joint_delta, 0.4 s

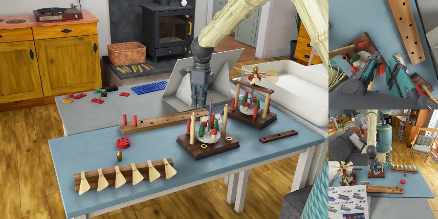R joints 146 5 -20 98 9 -48 -43, 732 -448 149, 0 0 -100, 30 -95 0, 26. Torso joints 476. Base. Camera 127 570 705, 55 -71 -45, -79 -61 1

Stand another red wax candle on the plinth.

R430468533389526451545502 B500500500
